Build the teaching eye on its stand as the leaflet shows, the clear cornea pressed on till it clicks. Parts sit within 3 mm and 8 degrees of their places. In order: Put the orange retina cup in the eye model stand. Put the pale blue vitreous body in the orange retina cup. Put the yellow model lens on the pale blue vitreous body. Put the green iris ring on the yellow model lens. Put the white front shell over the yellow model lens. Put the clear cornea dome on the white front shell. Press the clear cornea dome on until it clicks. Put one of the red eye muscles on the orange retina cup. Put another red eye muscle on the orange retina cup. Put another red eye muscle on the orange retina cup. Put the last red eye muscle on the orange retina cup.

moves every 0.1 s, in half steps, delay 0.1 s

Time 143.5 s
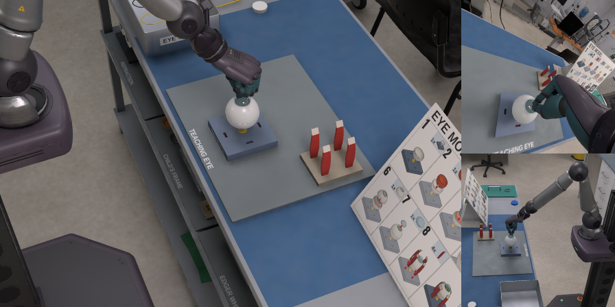C548 R506785553501600501600499490000t514541624i517549625m506544566r490542559l478541554e420668554

Rt502501500i500501500m500499502r500499502l501499502
Rm500500506r500499505l501498504
Rt504530486i505474486m500500504r500499503l501499503
Rt505531486m500501499r500501499l500501499
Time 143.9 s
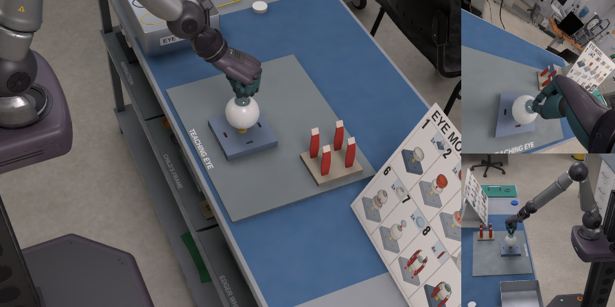C548 R507785553501600501600499490000t514540625i517550625m507544569r490541561l479540556e420668553

R495522498t504527488i504477489m500500498r500500498l500500498
R495500498t502509495i501494496m500500501r500500501l500500501
R507476490499498503500t501489499i498515500m500500505
R528452474501492502500t502481500i498523501m500500506
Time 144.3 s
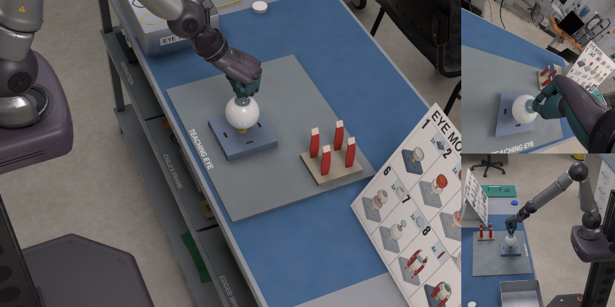C548 R506785553500600500600500490000t513541624i517550625m507544569r490541561l478540555e420668553

R554440459504486500500i498520501m500500505r500500502l500500502
R570452447506482499500m500500502r500500502
R579472441506478499500r500500502l500500502e549510399
R586488438508476499500r500500502e564524397
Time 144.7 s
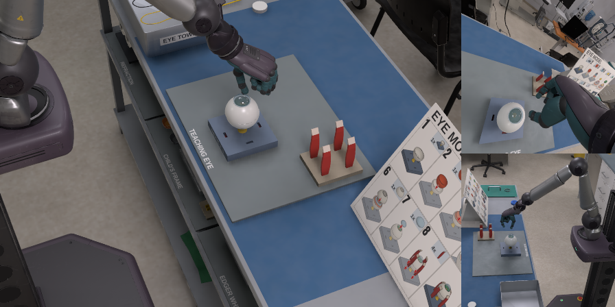C548 R515778547499600502600501498019t515523624i515571625m507544574r490541563l478540558e421666541

R596498431511472500500e575540383
R604506425513468499500r500499501
R610512418513466499500r500499501l501499501
R608522419511466500500
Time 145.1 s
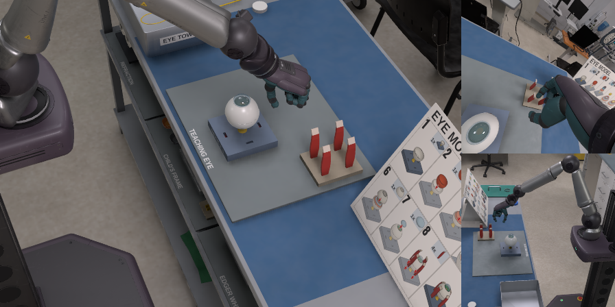C548 R532778536497600507599502515021t515522624i515571625m507544574r490541565l478540559e433672522

R605534420511470500500
R585546436509476500500
R557554457
R528546479502492499500
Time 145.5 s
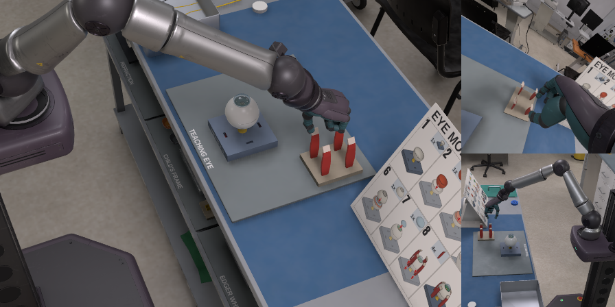C548 R549784524495599513595501532021t515522624i515571625m507544574r490540566l479539559e447688504

R509528491
hold
hold
hold
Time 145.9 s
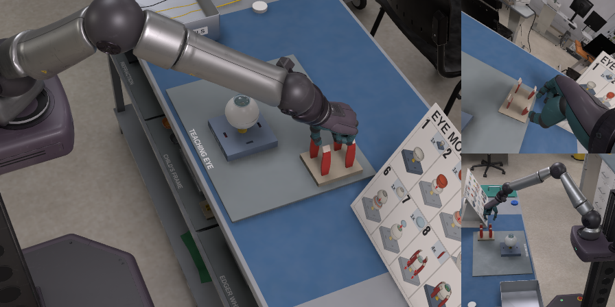C548 R551788522495599513594500534021t515522624i515571625m507544574r490540566l479539559e452694500

hold
hold
R496498502
R495498504
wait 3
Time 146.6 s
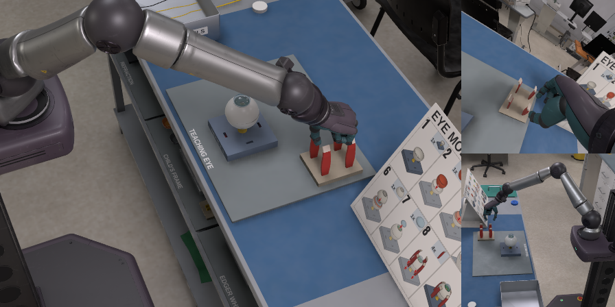C548 R551789522495599513594500534021t515522624i515571625m507544574r490540566l479539559e452694500

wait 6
R497516499500496500500
R497534499502494499500
R499556498
R499566498
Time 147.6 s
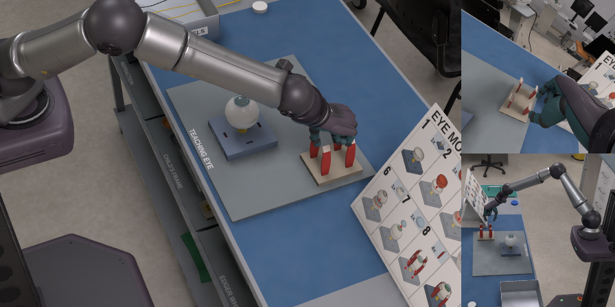C548 R551791522495599513594500535021t515522624i515571625m507544574r490540566l479539559e452696499

R499568498
R498562496
R497550499
R497536499
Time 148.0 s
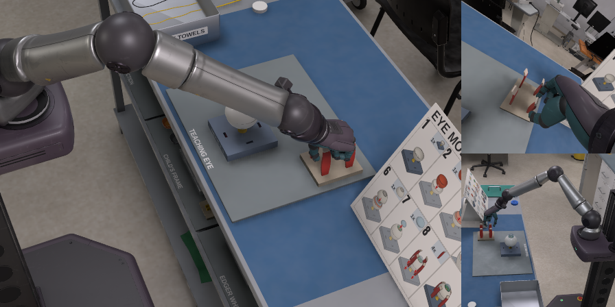C548 R551802522495599514593500536021t515522624i515571625m507544574r490540566l479539559e456702496

R498520501
hold
hold
hold
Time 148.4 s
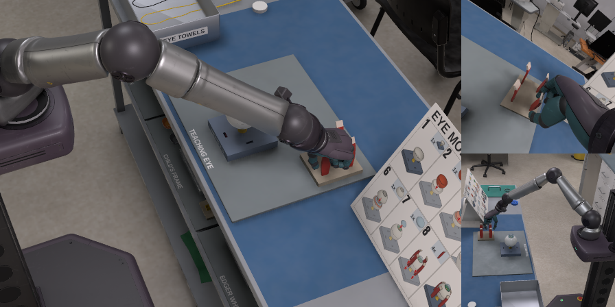C548 R551807522495599513593500536021t515522624i515571625m507544574r490540566l479539559e457705495

Rt500505500i500495500
hold
Ri500495500
Rt499504500i500494500
Ri500495500
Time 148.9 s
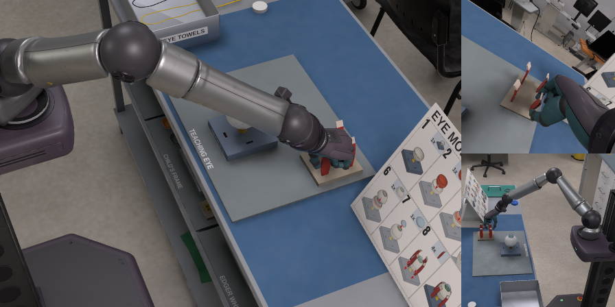C548 R551807522495599513593500536014t516527624i515567625m507544574r490540566l479539559e457705495

Rt500504500i501494500
Rt500504500i501494500
Rt500502499i500496499
Rt501507498i501492497m500500498r500500498l500500499
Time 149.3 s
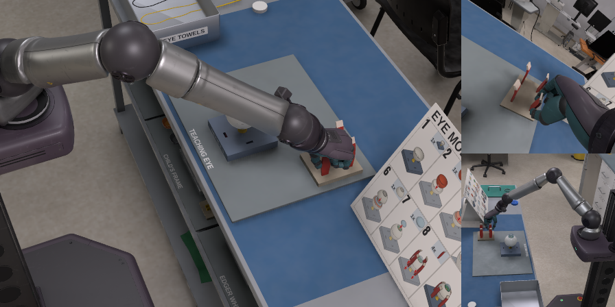C548 R551807522495599513593500536009t515529625i516562626m507544574r490540566l479539559e457705495

Rt501513496i502487495m500500497r500500497l500500497
Rt501515496m500500497l501500497
R497486499i502487496m500500497r500500497
R496470500t502515496m500500497r500500497l501501498
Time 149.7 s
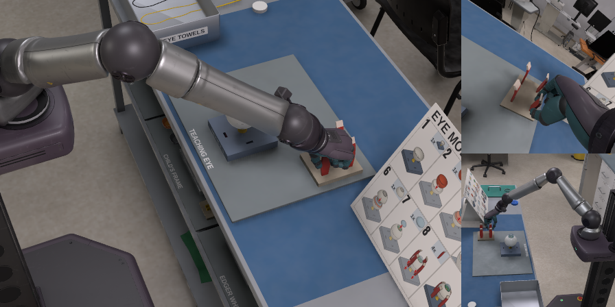C548 R551807522495599513593500536008t515529624i516560625m507544571r490540563l479539557e457705495

R492448501m500500497l500500498
R484434507m500500497r500500497l500500498
R458428519501500502500m500500497l500500498
R430428529501498502500m500500497r500501497l500501498
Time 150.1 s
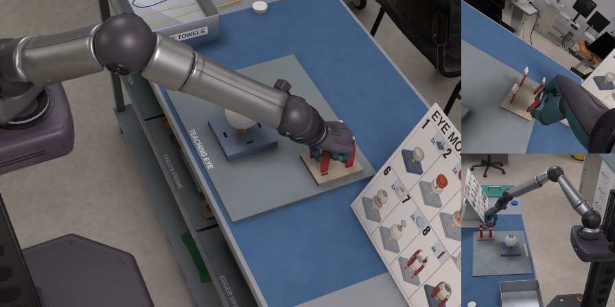C548 R551800522495599513593500536007t515530624i515561625m507544568r490540560l479539555e455701496

R404440541503498501500
R390456547503498503500m500500497l500501498
R380476551r499501498
R379492554503498503500
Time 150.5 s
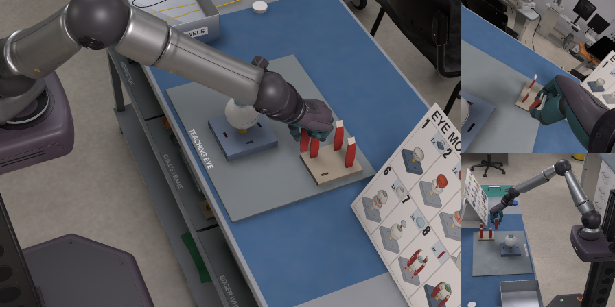C548 R537790528494599515593500537007t515530624i515561625m507544565r490541558l479540552e444688497

R384510554
R396526551503498503500m500501499r500502499l500501499
R424538541
R451544528503500501500
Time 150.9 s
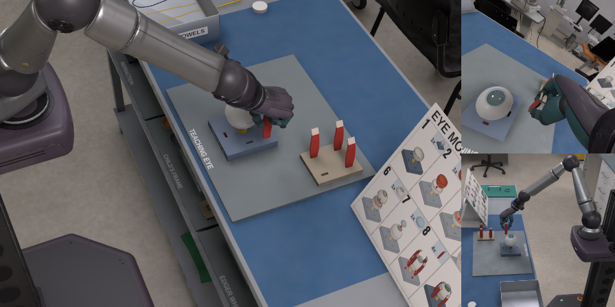C548 R518790537493598516593500537007t515530624i515561625m507545563r490542556l478541551e434680497

R476534515
hold
hold
hold
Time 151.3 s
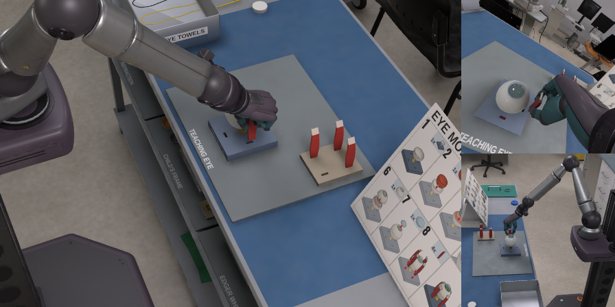C548 R512797540493598517593500537008t515530624i515561625m507545562r490543556l478542550e435682495

hold
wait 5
R496506506502502499500
R493512510503504501500
R492516512503504501500
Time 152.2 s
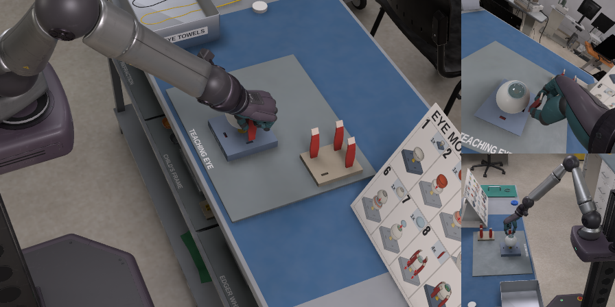C548 R512797541493598517593500537008t515530624i515561625m507545562r490543556l478542550e435683494

R492516512
R495514509500502500500
R495512504
hold
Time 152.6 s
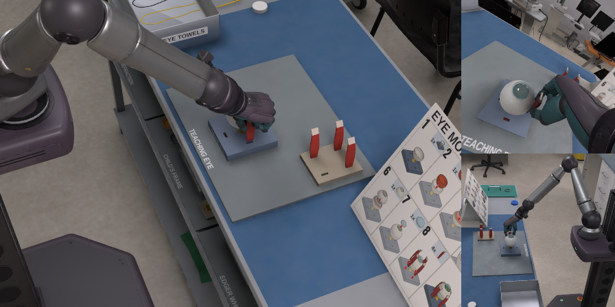C548 R511800543493598518594500535008t515530624i515561625m507545562r490543556l478542550e437684494

hold
hold
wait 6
R500500500502502499500
R499502498
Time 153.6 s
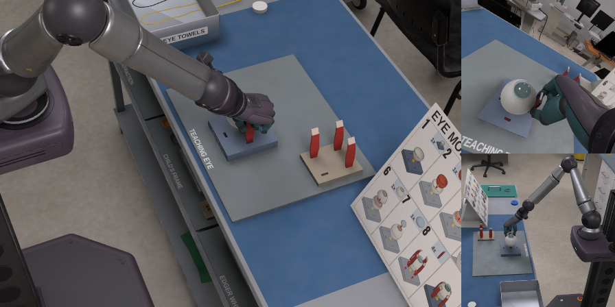C548 R511801543493598518594501535008t515530624i515561625m507545562r490543556l478542550e438685494

R499504498
R497504499
R498506501
R498508501
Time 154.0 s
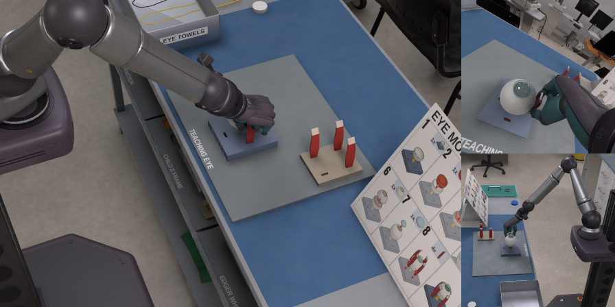C548 R511802543493598519594500534008t515530624i515561625m507545562r490543556l478542550e438686493

hold
hold
hold
hold
R496506502497500497500
